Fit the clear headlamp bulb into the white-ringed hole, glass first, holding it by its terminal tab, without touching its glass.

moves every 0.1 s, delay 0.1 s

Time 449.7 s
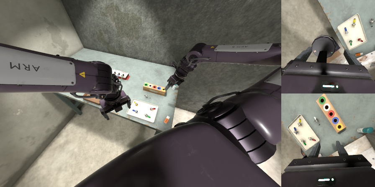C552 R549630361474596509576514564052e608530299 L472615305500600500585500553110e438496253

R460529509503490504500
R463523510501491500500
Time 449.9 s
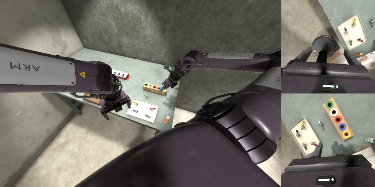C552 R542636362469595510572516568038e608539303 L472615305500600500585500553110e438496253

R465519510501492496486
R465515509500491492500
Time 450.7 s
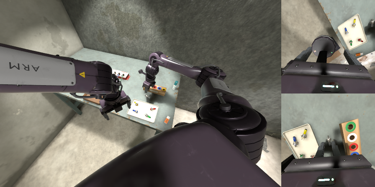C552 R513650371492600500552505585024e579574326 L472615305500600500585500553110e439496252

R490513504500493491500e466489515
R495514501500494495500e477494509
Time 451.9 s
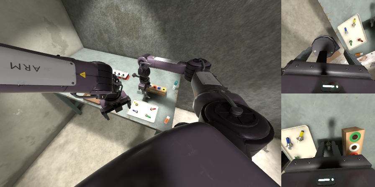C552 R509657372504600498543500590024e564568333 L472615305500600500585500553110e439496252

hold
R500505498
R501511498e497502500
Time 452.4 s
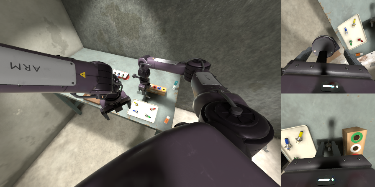C552 R509659372504600498543500590024e564569333 L472615305500600500585500553110e439496252

R501514499e495505500
R500513498e494506500
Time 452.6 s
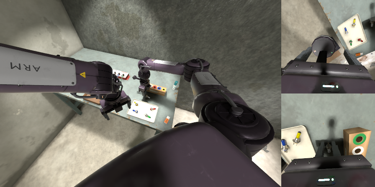C552 R509663372504600498543500590024e563569334 L472615305500600500585500553110e439496252

R499508498
R500504499
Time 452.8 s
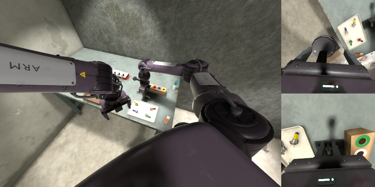C552 R509666372504600498543500590024e563570333 L472615305500600500585500553110e439496252

hold
R500500498
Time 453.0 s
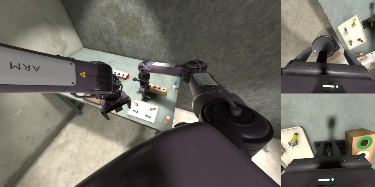C552 R509667372504600498543500590024e562571333 L472615305500600500585500553110e439496252

R500499498500501500476
hold
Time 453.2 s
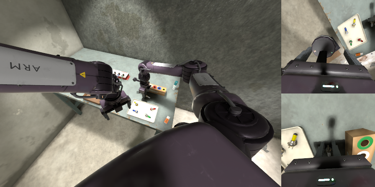C552 R509667372504600498543500590024e562571333 L472615305500600500585500553110e439496252

hold
hold
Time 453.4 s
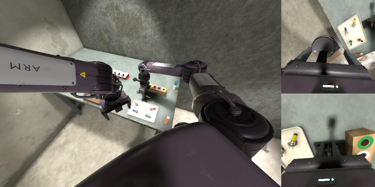C552 R509667372504600498544500590024e562571333 L472615305500600500585500553110e439496252

hold
hold
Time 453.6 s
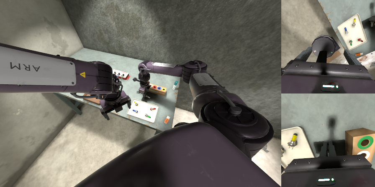C552 R509667372504600498544500590004e562571333 L472615305500600500585500553110e439496252

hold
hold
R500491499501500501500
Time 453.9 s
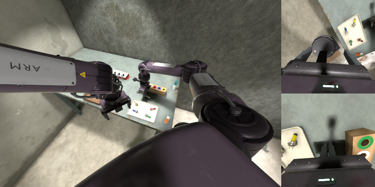C552 R509667372504600498544500590004e562571333 L472615305500600500585500553110e439496252

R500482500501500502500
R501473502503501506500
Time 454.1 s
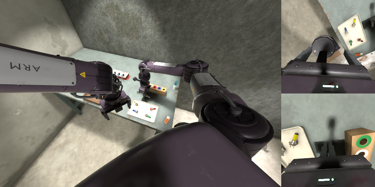C552 R509666372503600499544500590004e563570333 L472615305500600500585500553110e439496252

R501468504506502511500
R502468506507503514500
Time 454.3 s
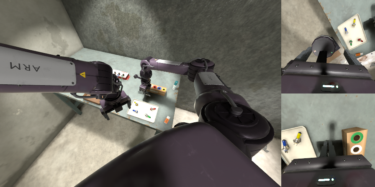C552 R510659373497600502545500589004e568568332 L472615305500600500585500553110e439496252

R503469509508504516500
R503472511508504516500
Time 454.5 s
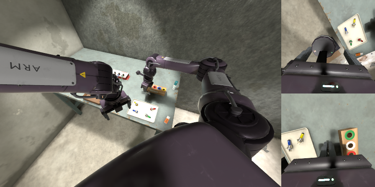C552 R510652375486599508547500588004e577566330 L472615305500600500585500553110e439496252

R503476511509504515500
R504480511509504515500
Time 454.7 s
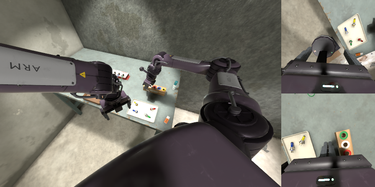C552 R511646378474595515550500586004e585563326 L472615305500600500585500553110e439496252

R505481511509505516500
R505484510510505515500
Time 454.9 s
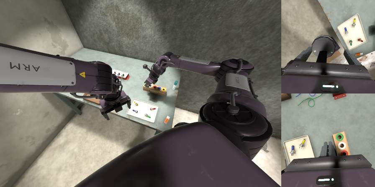C552 R512642381464591523553500585004e592561321 L472615305500600500585500553110e439496252

R505486511510505515500
R506488511510504515500
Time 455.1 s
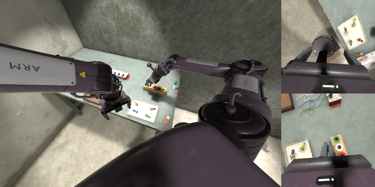C552 R513639383455584531557500582004e598559316 L472615305500600500585500553110e439496252

R506490510511504514500
R506493509511505514500
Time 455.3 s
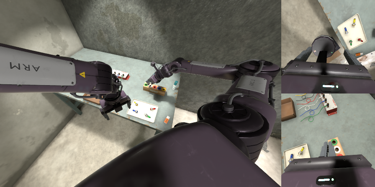C552 R514637386448576539559500581004e602557312 L472615305500600500585500553110e438496252

R506494508511505514500
R507495508512505514500
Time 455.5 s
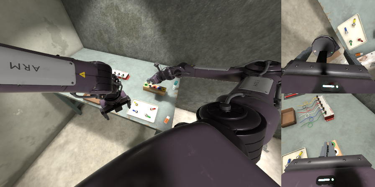C552 R516635388442567546562500578004e605556309 L472615305500600500585500553110e438496252

R507498507512504514500
R507500506512504514500
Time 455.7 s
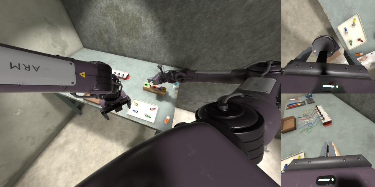C552 R517635390437556554565500576004e606555307 L472615305500600500585500553110e438496252

R506501504512505514500
R505503502512505512500
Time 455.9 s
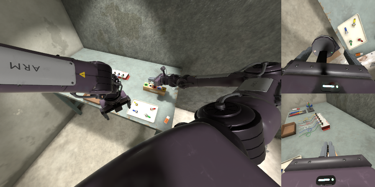C552 R519635392434544560567500574004e606556307 L472615305500600500585500553110e438496252

R505504501511504510500
R504505500508503508500
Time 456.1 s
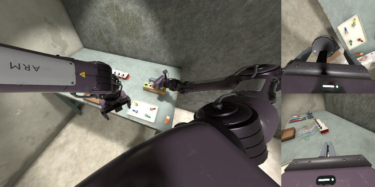C552 R520636392433533566570500571004e605558308 L472615305500600500585500553110e438496252

R502505499505502505500
R500503498
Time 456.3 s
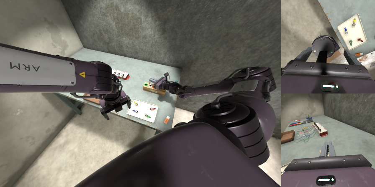C552 R521638393432526569571500570004e603562309 L472615305500600500585500553110e438496252

hold
hold
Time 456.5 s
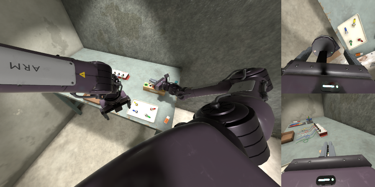C552 R521638393432524570572500570004e603563310 L472615305500600500585500553110e438496252

hold
R500498499498500498500
R500498499495500495500
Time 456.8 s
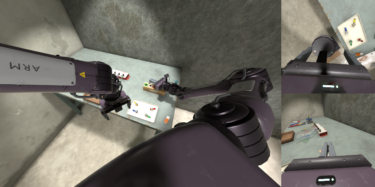C552 R521638393432525569572500570004e603563310 L472615305500600500585500553110e438496252

R499499498493500493500
R500499498492500492500
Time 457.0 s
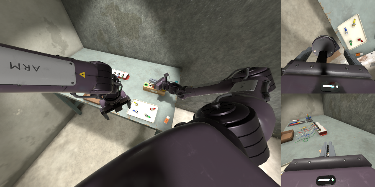C552 R521638393433528569572500570004e604562309 L472615305500600500585500553110e438496252

R500500498491500491500
R500500499491500491500
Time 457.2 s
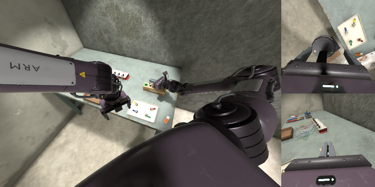C552 R521638392435537567572500570004e605559308 L472615305500600500585500553110e438496252

R499499499493500493500
R500500498495500494500
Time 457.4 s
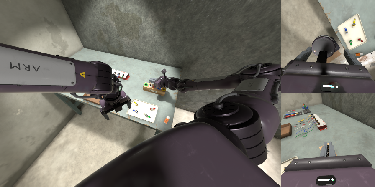C552 R521639393438546564572500570004e605557308 L472615305500600500585500553110e438496252

hold
hold
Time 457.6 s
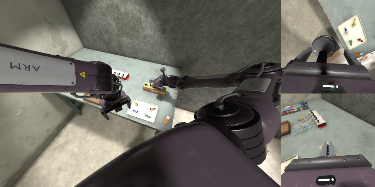C552 R521639392440550562572500570004e606556307 L472615305500600500585500553110e438496252

R500498499500500500500
hold
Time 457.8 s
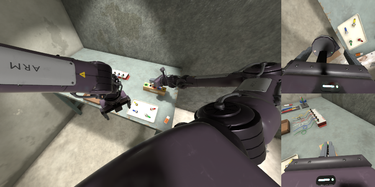C552 R521639392441552561572499570004e606556307 L472615305500600500585500553110e438496252

hold
R499499498
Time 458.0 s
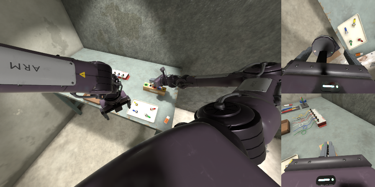C552 R521639392441552561572499570004e606556307 L472615305500600500585500553110e438496252

R499501498500500501500
R499503498
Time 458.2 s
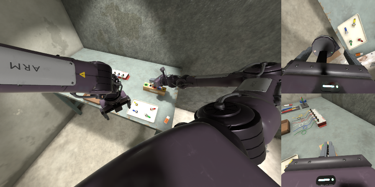C552 R521639392441552561572500570004e606556307 L472615305500600500585500553110e438496252

R500504499500500501500
R500505499
